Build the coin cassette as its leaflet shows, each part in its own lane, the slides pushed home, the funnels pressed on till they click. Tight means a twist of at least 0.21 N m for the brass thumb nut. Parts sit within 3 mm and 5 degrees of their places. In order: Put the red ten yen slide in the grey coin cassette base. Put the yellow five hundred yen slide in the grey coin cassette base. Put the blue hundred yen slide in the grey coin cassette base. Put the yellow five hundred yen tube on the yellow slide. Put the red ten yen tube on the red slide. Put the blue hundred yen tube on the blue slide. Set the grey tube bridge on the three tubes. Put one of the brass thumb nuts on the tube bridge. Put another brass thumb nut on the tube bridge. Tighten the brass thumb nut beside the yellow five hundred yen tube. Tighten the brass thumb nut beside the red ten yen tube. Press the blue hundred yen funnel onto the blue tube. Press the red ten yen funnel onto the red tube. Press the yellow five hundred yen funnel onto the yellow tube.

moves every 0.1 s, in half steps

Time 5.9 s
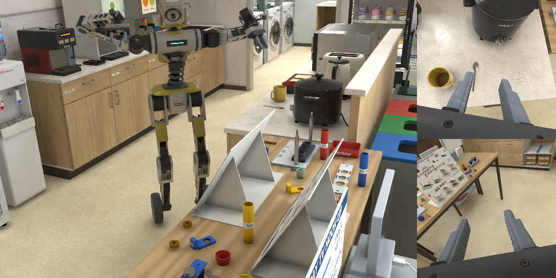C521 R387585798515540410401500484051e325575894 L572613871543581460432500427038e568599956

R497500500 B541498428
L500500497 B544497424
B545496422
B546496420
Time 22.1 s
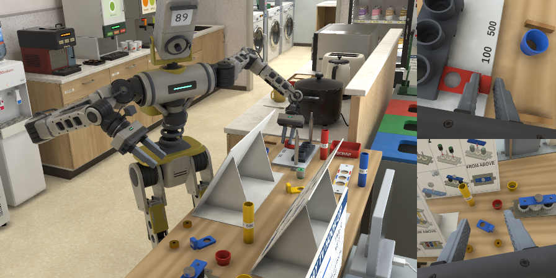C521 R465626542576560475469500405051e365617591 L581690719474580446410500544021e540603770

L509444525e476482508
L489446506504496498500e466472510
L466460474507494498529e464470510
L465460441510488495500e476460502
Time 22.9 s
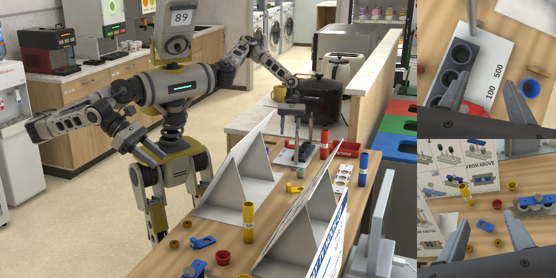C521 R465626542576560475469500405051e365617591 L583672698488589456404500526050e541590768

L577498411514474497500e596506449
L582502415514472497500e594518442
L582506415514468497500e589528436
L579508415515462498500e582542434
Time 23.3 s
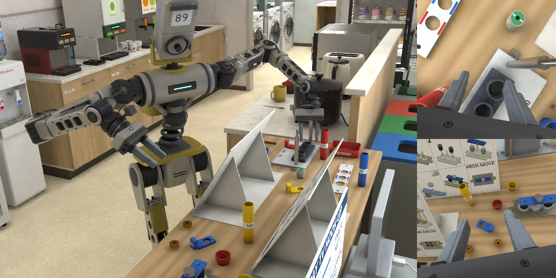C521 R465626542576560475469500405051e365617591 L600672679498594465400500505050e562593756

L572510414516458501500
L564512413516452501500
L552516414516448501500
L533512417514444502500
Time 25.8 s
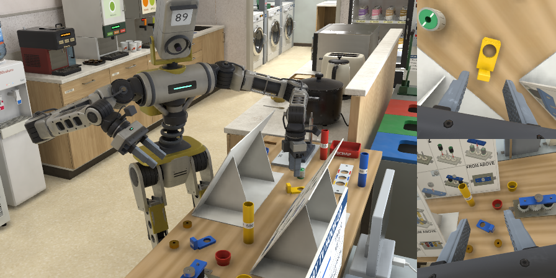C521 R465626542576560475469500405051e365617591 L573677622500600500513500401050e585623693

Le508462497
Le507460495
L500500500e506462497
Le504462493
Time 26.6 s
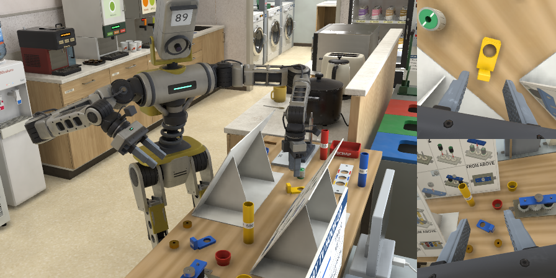C521 R465626542576560475469500405051e365617591 L573677622500600500513500401050e587607691

hold
hold
L492532500
L482564499500502500500e496518480
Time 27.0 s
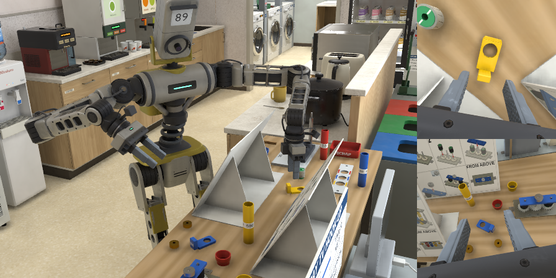C521 R465626542576560475469500405051e365617591 L572682622500600500513500401050e586607690

L479572499
L484558499
L489542500
L493528499
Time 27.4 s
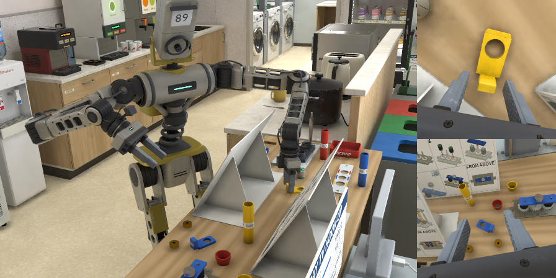C521 R465626542576560475469500405051e365617591 L569693622500600500512500401050e586612687

L494514500
hold
hold
hold
L501500499500502500460
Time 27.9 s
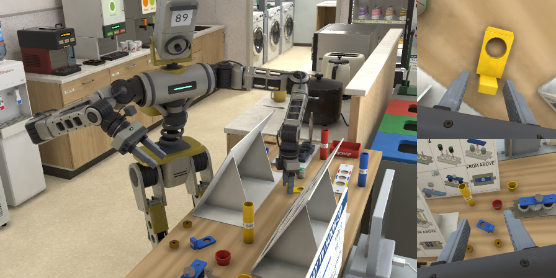C521 R465626542576560475469500405051e365617591 L568694622500600500512500401050e585613686

L500500500500502500460
L500500500500500500461
hold
hold
hold
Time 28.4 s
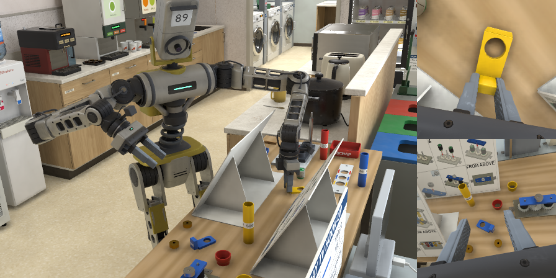C521 R465626542576560475469500405051e365617591 L568695622500600500512500401022e585613686

R510528495502486504500 L500476500
R521560492503470508500 L500452500
R529588489502456510500 L500444497
R535606489502446513500 L500450500
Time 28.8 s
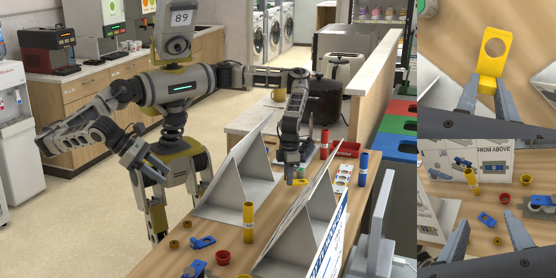C521 R469641540576565495494500400051e373627587 L568685621500600500512500401022e586610688

R538614489501440514500 L500458500
R539614487498440514500 L500466500
R536614484495440514500 L500480500
R533610485493442513500
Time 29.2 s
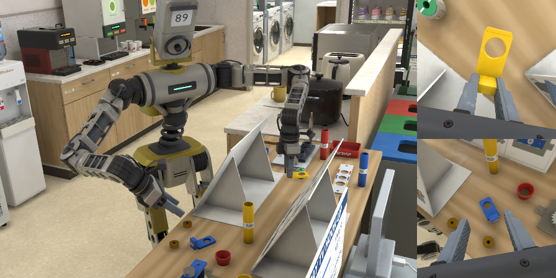C521 R478665537564572527539500408051e395637578 L568679622500600500512500401022e586607689

R525590488495454512500
R517566491495466509500
R508534494496482504500
R503512497
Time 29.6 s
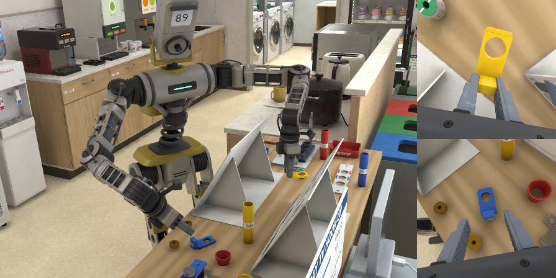C521 R481677535553576538558501418051e411637574 L568679621500600500512500401022e586607689

hold
hold
R510532507
R522562515
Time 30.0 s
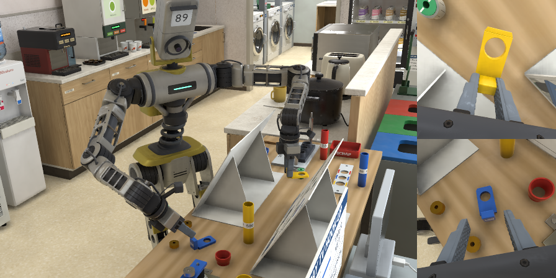C521 R483682537553576537557501418051e412638575 L568679622500600500512500401022e586607689

R525568517499500501500
R520554513497502500500
R512540511
R507528507
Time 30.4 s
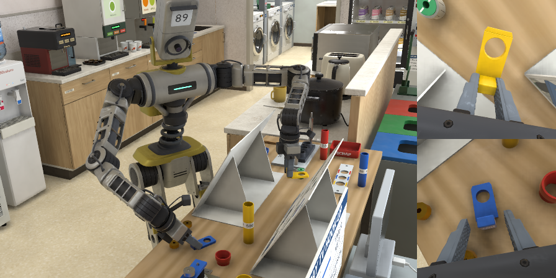C521 R486693539553577536557500418051e414643577 L568679621500600500512500401022e586607689

R506514503
hold
hold
hold
hold
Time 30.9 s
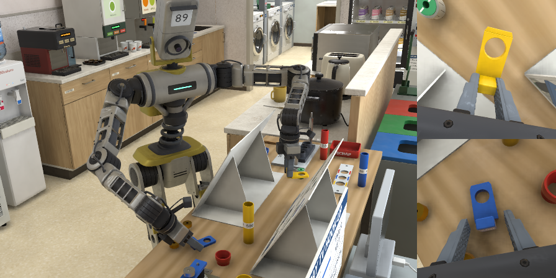C521 R487694539553577536557500418051e415644577 L568679621500600500512500401022e586607689

R500500500500500500460
R500500500500500500460
R500500500500500500465
hold
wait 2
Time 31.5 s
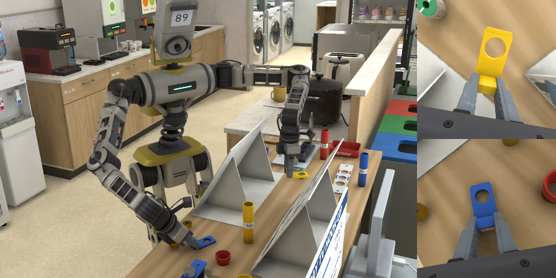C521 R487694539553577536557500418023e415644577 L568679621500600500512500401022e586607689

R500476500 L500470494500510500500
R501448501 L499438486500520500500
R506420505500508500500 L494416480500526500500
R516406512500516500500 L489410476500528500500e495462482
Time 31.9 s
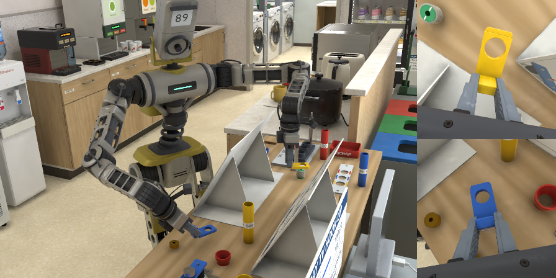C521 R488681540554577534553500415023e412641576 L567665618500600500497500400022e586603688

R522398515500518500500 L485406475500528500500e492454476
R525396517501518499500 L479406475500526500500
R525396517501518499500 L476410475501526499500
R526398519500516500500e504478490 L474410476501526499500
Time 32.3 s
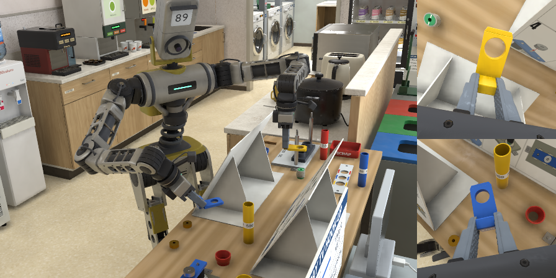C521 R493658544559577526541499409023e407636574 L563645613501600500476500403022e584594683

R526398519500516500500 L472410474500526500500
R526398519501518499500 L472410474500526500500
R525398517501518499500 L471410476500526500500
R525398517500518500500 L469412477500526500500
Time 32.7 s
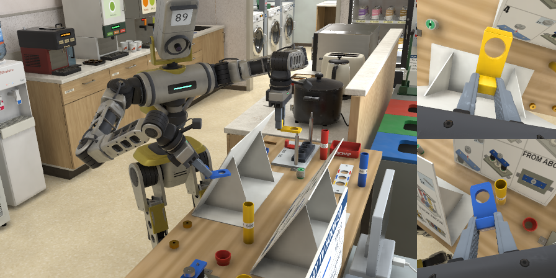C521 R499636548562577518528499404023e410630571 L556625607500600500458500409022e580585675

R526398519500518500500 L474422481500524500500
R525400517500516500500 L481436485500520500500e477462481
R520412516500514500500 L490462491e484472491
R518428513500512500500 Le494488497
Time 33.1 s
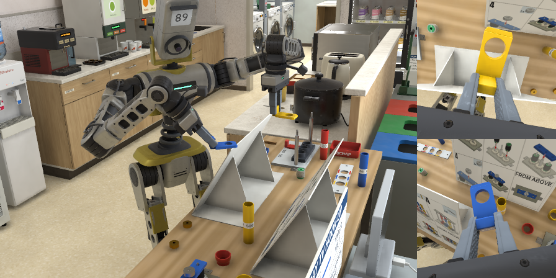C521 R503616552563577510517499401023e416620568 L553614605501600500448500415022e575578671

R510458507501508499500 L500500500
hold
hold
R500500500 L500500500500502500500
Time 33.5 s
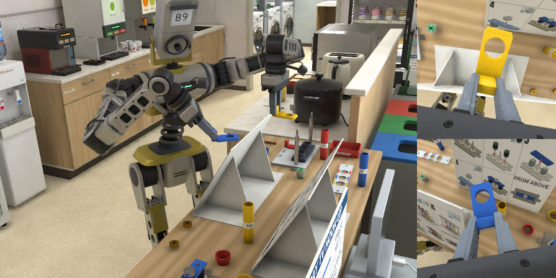C521 R504612552564576509514500401023e418617568 L553614605501600500448500415022e575578671

hold
hold
B499500501
B493500508
B481500522
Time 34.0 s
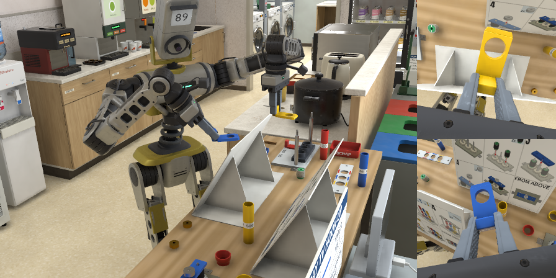C521 R505613553564576510515500401023e418617568 L553614606500600500448501415022e575578673

B468499537
R499496507 B456498551
R500498506 L499498504 B448497561
L499498504 B442496568
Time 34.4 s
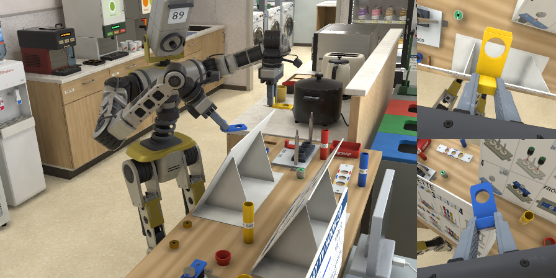C521 R513613575562576519529500404023e425617578 L553614635500600500461500408022e565578703

L500498503500498500500 B440496571
L499498501 B441496570
B445497565
R500500497 B452497557
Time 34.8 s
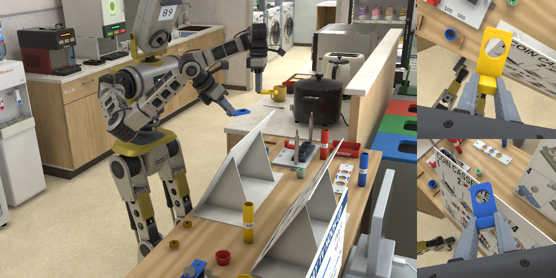C521 R517612609556576531549500413023e431617593 L544614676500600500482500402022e542578745

B462498546
L501502496 B474499532
R503502494 L503502494 B487500516
R503502494 B500500509
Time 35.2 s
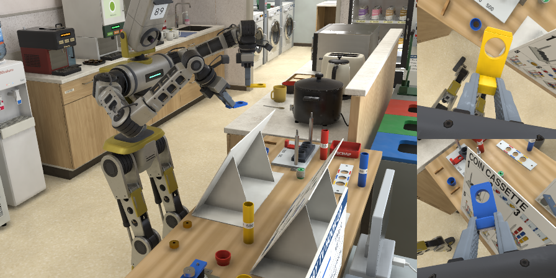C521 R517612626553576537557499418023e433617600 L537614695501600500492500400022e527578763

R500502494 L503502494 B512500518
R501502499 L503502497 B522501536
R506502503 L503502503 B530502551
B535502561
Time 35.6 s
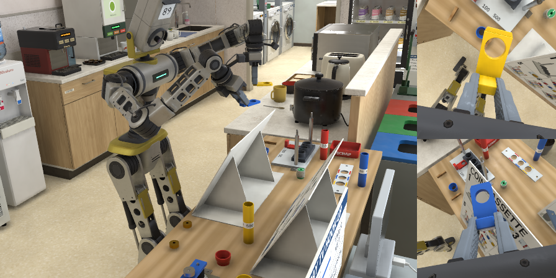C521 R533612631549576542565500424023e452617598 L546614702500600501501501400022e530578769

R503502503 B537502564
L500500500 B535502561
B530502553
B522501539
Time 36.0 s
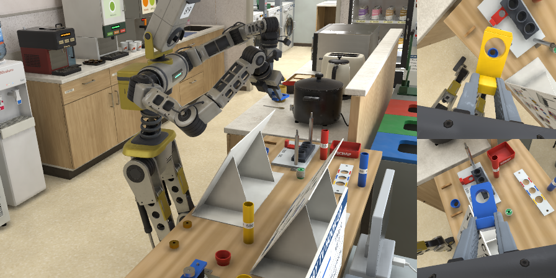C521 R562613647541576550578500437023e488617600 L562614719500600500519500402022e533578782

B512500521
R496496496 L497498497
R494496495 L496498496
L499498499500502500500
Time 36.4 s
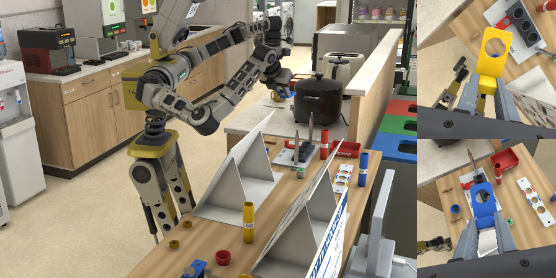C521 R566612650539576552580500440023e494617601 L564614722500600500523500403022e534578785

hold
hold
hold
hold
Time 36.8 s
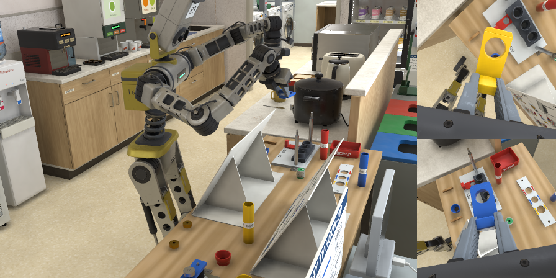C521 R566612650539576552580500440023e494617601 L564614722500600500522500402022e534578785

L501530490500508500500
L501564479500518500500
L502586472500524500500
L503592467500526500500
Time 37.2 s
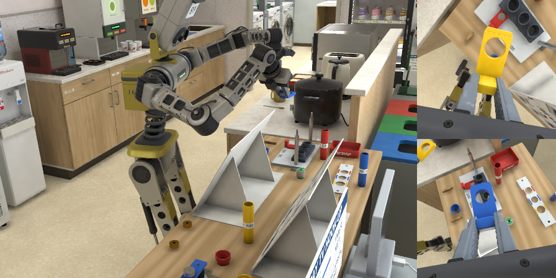C521 R566612650539576551580500440023e494617601 L564628717500600500509500400022e536583783

L501598466500528500500
L503598467499528499500
L503596467499528499500
L503596467499528499500
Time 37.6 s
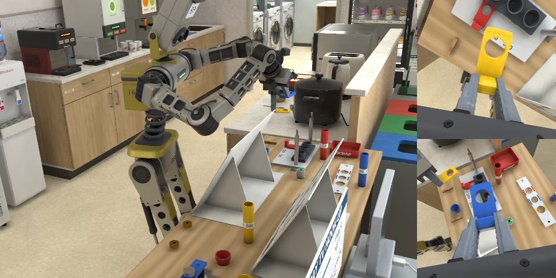C521 R566612650539576551580500440023e494617601 L565650710500600500487500401022e540593778

L501596466499526499500
L501598466500526500500
L501596466500528500500
L502594469499528499500
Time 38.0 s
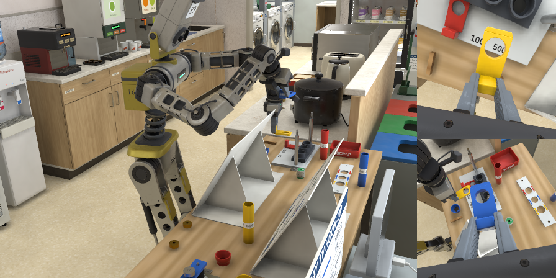C521 R566612650539576551580500440023e494617601 L565668704500600500470500405022e542604771

L502584472499524499500e502536469
L502568477500518500500
L501538487500510500500
hold
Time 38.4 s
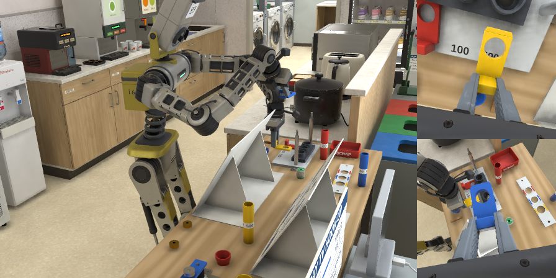C521 R566612650539576552580500440023e494617601 L566683699500600500456500410022e542610765

L500500500
hold
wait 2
L504524498
L508548494
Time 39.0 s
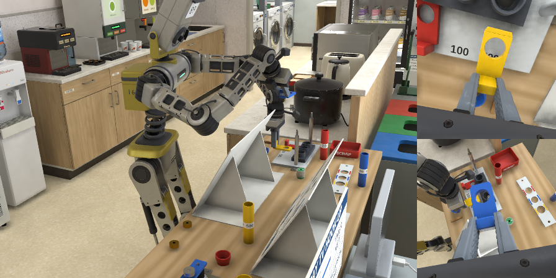C521 R566612650539576552580500440023e494617601 L566683699500600500457500410022e542611764

L510544495
L510526495
L514510494499500499500
L521502489
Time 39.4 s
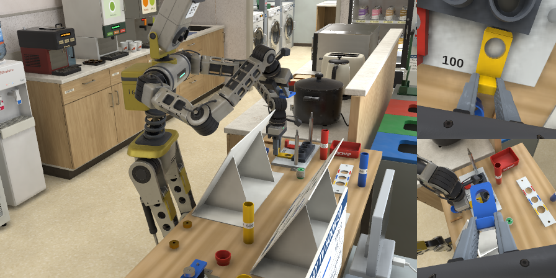C521 R566612650539576551580500440023e494617601 L568691697500600500457500410022e542615761

L533500485
L539500481
L539500481
L536500482
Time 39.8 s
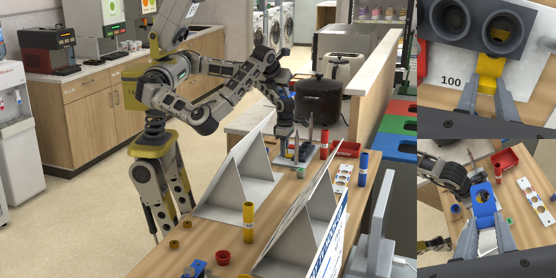C521 R566612650539576551580500440023e494617601 L576691694500600500457500410022e541617754

L529500486
L519498491
L510498495
hold
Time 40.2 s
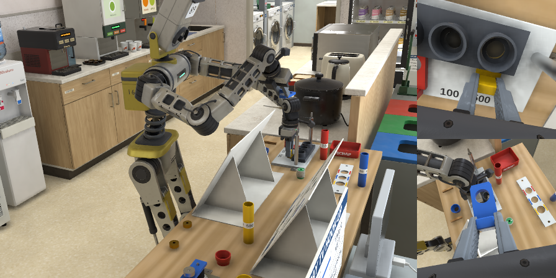C521 R566612651539576551580500440023e494617601 L580691692499600500457500410022e540618748

L506500497
hold
hold
L504500498500500497510
L504500498500500497509
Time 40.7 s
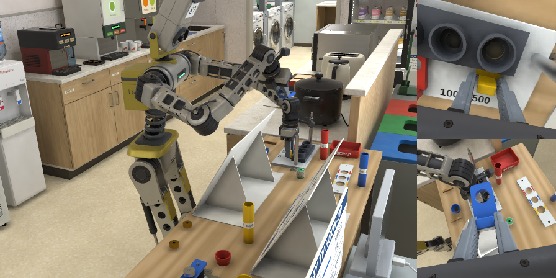C521 R566612650539576552580500440023e494617601 L580691692500600500457500410032e540618748

hold
hold
hold
hold
hold
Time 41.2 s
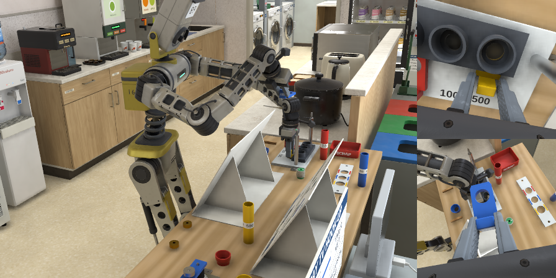C521 R566612650539576552580500440023e494617601 L581691692501600500457500410031e540618748

R502476518500512500500 L501466499
R507450537500524500500 L506436503499500499500
R509434549500530500500 L507446525494500486500
R509432552500534500500 L504478552488500475474
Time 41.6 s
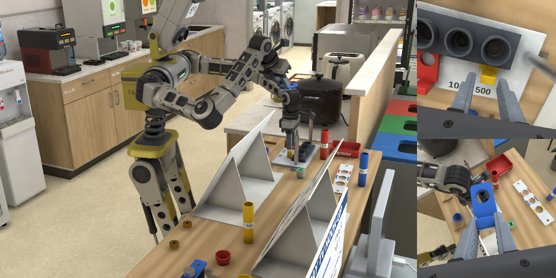C521 R568604657546576545570500429023e498611604 L582682693505600498457501410031e542612754

R508436551500532500500 L490494567485500469500
R505444542499526499500 L476496567483500468500
R504466522501516499500 L467496562483500468500
R502488507501506499500 L466498558483500468500
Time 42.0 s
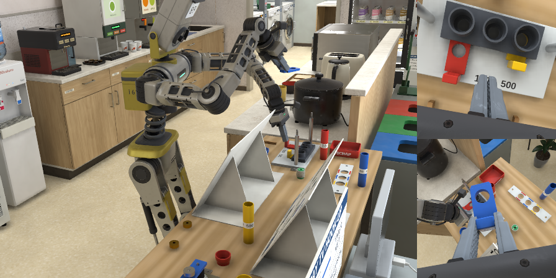C521 R569592666554576536555500417023e504602610 L578681708529595486457500410001e540608781

L474504555485500467500
L485512554483502468500
L498522550485502472500
L507530545489500476500
